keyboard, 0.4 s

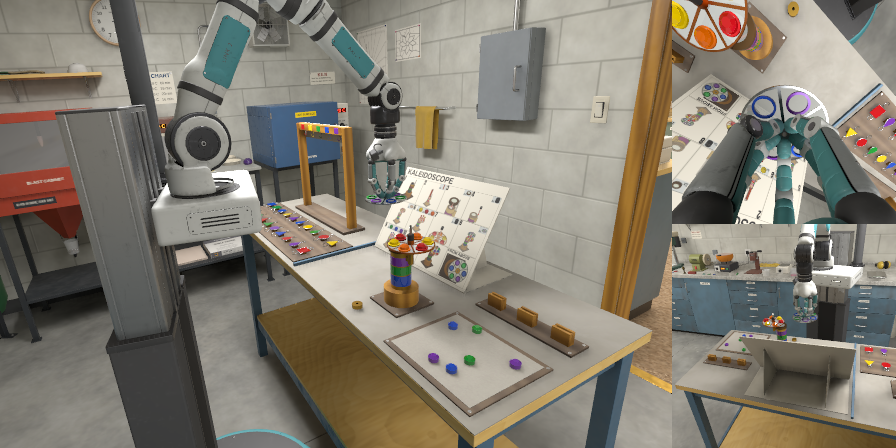R 121 279 1078, -1 100 -1, -22 0 98, 11, tips 0 -14 147, 14 -5 148, 8 11 148, -8 11 147, -12 -4 148. Base. Camera 535, -2 32 95, 100 6 0

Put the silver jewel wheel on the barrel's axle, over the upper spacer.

> d31 r9 s85 q11 x11
